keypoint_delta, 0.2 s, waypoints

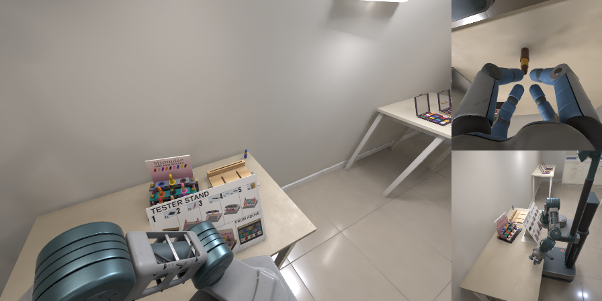R -408 661 64, -7 92 38, -82 -27 50, 22, tips 0 -21 157, 20 0 158, 0 20 158, -20 0 158. Base. Camera 759, 0 63 78, 100 0 0

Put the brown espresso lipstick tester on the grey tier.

R500500502500500499500500499t500501500i499500500m500500500r501500500 B500500500
